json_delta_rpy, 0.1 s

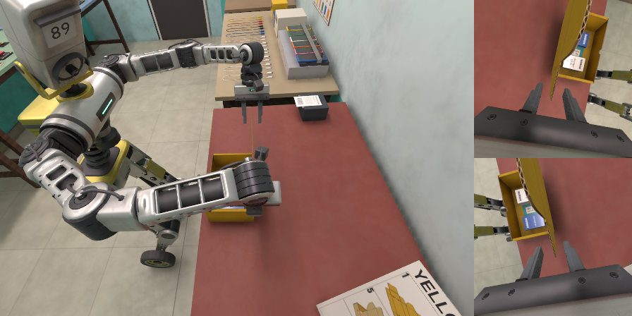R 574 -289 216, 0 34 -94, 100 0 0, 40. L 574 31 215, 0 -34 -94, -100 0 0, 40. Base. Camera 573 -571 731, -7 64 -77, 100 3 -7

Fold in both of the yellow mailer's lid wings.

{"right": {"position": {"x": -0.3, "y": 2.9, "z": -8.9}}, "left": {"position": {"x": 1.0, "y": -3.4, "z": -8.5}}}
